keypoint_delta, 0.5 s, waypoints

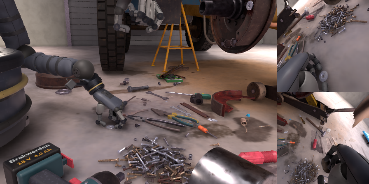R -2 13 521, 0 100 0, 98 0 -18, 23, tips 16 20 106, 17 73 107, 7 43 74, -10 40 66, -21 39 60. L -93 331 664, 0 100 0, -94 0 34, 21, tips 17 -22 106, 18 -70 107, 6 -45 63, -10 -43 56, -22 -42 51. Camera 327, 0 29 96, 100 -1 0

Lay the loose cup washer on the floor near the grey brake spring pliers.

R500500500505500499496500501t500500500i500499500m500500501r500500499l500500501 L500483500496500502504500499t500500500i499499500m500501501r500500500l500500500
